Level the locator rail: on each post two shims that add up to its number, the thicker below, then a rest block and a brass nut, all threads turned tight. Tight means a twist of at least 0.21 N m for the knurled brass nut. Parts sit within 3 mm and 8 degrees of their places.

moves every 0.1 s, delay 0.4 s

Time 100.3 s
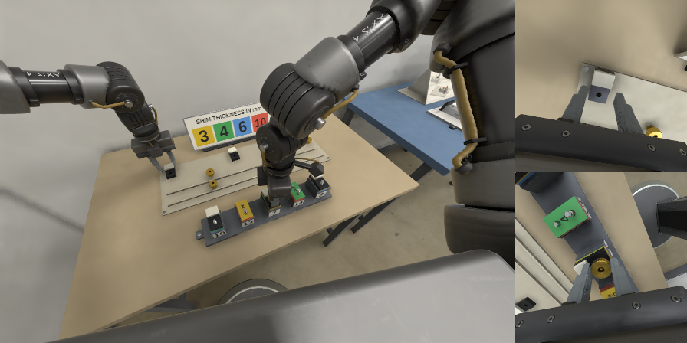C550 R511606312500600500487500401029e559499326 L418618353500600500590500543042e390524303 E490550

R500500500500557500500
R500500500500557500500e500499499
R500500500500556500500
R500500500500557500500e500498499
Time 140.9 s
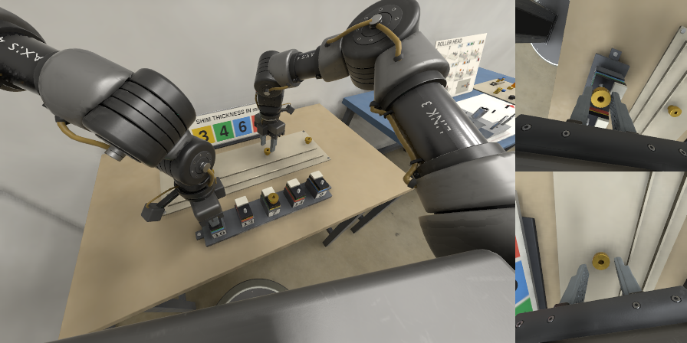C551 R510618378500600499568500426042e551523336 L472602296500600500451500587029e417506306 E490550

R500508499
R500511499
R500511499
R500509500
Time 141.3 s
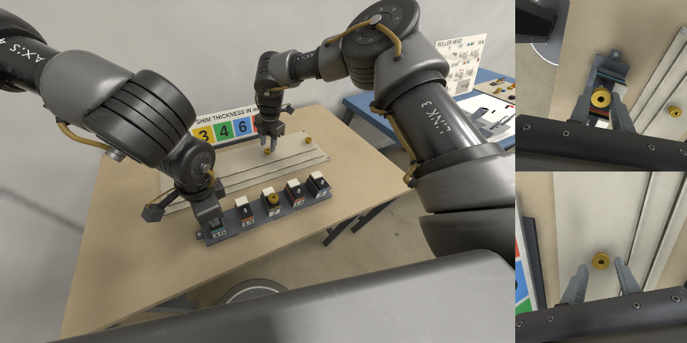C550 R510618378500600500568500426042e552523337 L472602296500600500451500587029e417506306 E490550

R500506500
R500503500
hold
hold
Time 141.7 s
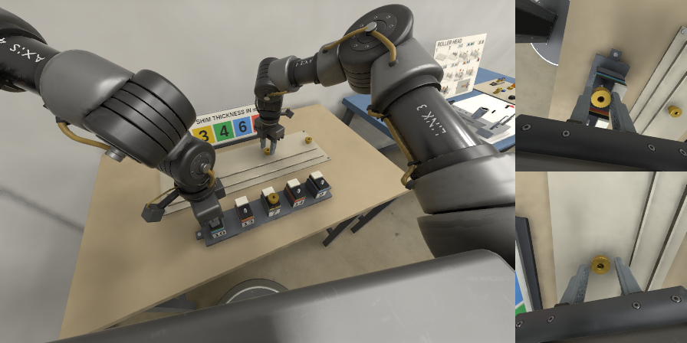C550 R510622378500600500568500426042e552525337 L472602296500600500451500587029e417506306 E490550

R500500500501500500460
R500500500500500500460
R500499500500500500460
R500500500500500500460
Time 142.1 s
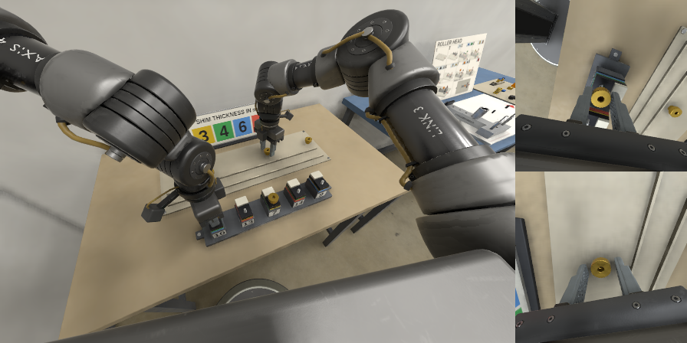C550 R510624378500600500568500426042e551527338 L472602296500600500451500587029e417506306 E490550

hold
hold
R500498499
R500490499
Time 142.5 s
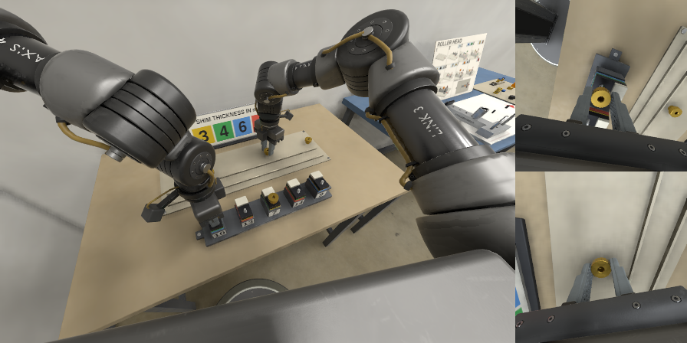C550 R510623378500600500568500426029e552526338 L472602296500600500451500587029e417506306 E490550

R501479499500499500500
R503467492500497500500
R506461483500494500500
R510467471500489500500
R514478461500485500500e528469488
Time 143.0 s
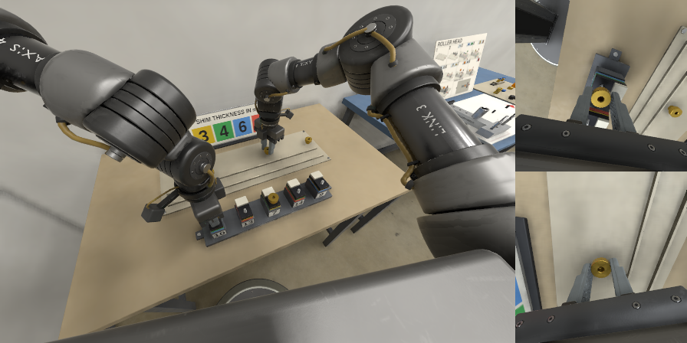C551 R510619377500600500568500427029e552524337 L472602296500600500451500587029e417506306 E490550

R516485456499484500500
R516486455499484500500
R516486455499483500500
R516487455499483500500
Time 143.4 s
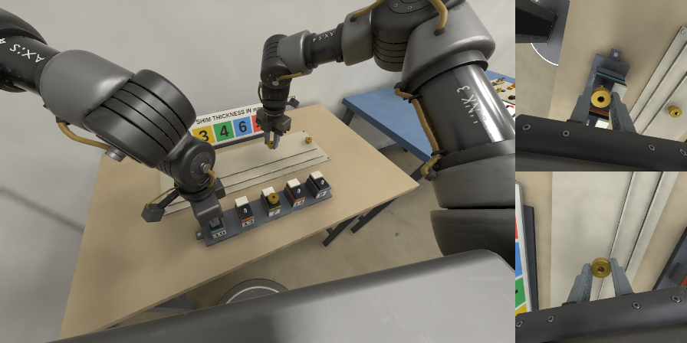C550 R514607369500600501576501435029e559514334 L472602296500600500451500587029e417506306 E490550

R516489455499483500500
R516492455499483499500
R516495454500483499500e516486488
R515498456500484500500e514489489
